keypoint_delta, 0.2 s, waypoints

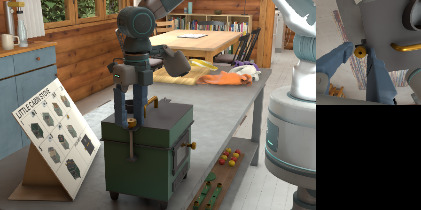R -54 332 970, -1 100 0, 73 1 68, 41. Base. Camera 590, 0 29 96, 100 0 0

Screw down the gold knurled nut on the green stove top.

R490500505529500483474500517 B500500500
